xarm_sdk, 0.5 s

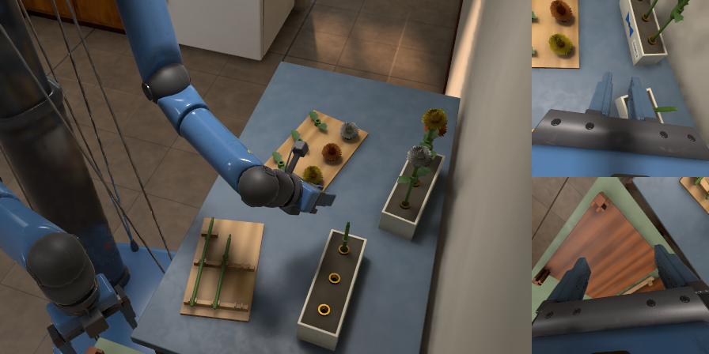R 441 -216 210, 7 0 -100, 20 98 2, 94. L 514 305 166, 17 74 -65, 98 -10 14, 26. Base. Camera 905 -324 1048, -44 50 -75, 75 66 0
right.set_servo_cartesian([440.9, -216.3, 209.7, 179.1, 3.9, 168.5])
right.set_gripper_position(850)
left.set_servo_cartesian([514.0, 304.5, 166.1, 167.6, -48.0, 93.6])
left.set_gripper_position(235)
base.move(0.0, 0.0, 0.0)

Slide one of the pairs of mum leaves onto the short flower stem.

right.set_servo_cartesian([441.0, -216.0, 209.9, 179.2, 3.9, 168.5])
left.set_servo_cartesian([417.3, 396.3, 127.9, 165.7, -27.0, 121.9])
left.set_gripper_position(262)
base.move(0.1, -0.1, 0.0)
